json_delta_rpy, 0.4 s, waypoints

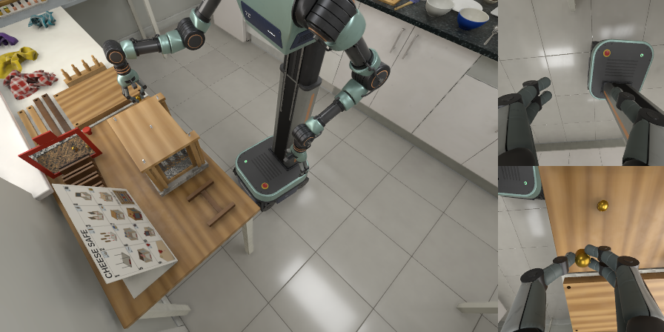R 582 -346 922, 0 -1 -100, 99 13 0, 13, tips 0 -16 145, 12 14 146, -12 16 147. L 115 289 731, 0 0 -100, 1 -100 0, 90, tips 0 54 145, 12 -53 147, -12 -53 147. Base. Camera 613 673 1734, -27 -43 -86, -83 55 -2

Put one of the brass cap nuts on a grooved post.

{"right": {"position": {"x": 16.7, "y": 12.3, "z": 31.2}, "rotation": {"roll": 0.1, "pitch": 0.1, "yaw": 28.2}, "grip": 0.00, "thumb": {"thumb_x": 0.0, "thumb_y": 7.0, "thumb_z": -3.0}, "index": {"index_x": 0.0, "index_y": -3.0, "index_z": -1.0}, "middle": {"middle_x": 0.0, "middle_y": -8.6, "middle_z": -3.0}}, "left": {"position": {"x": 0.0, "y": -0.1, "z": 0.0}, "thumb": {"thumb_x": 0.0, "thumb_y": 0.0, "thumb_z": 0.8}, "index": {"index_x": 0.0, "index_y": 0.4, "index_z": -0.2}, "middle": {"middle_x": 0.0, "middle_y": -0.4, "middle_z": 0.0}}, "base": {"forward": 0.0, "left": -0.1, "turn_left": 0.0}}
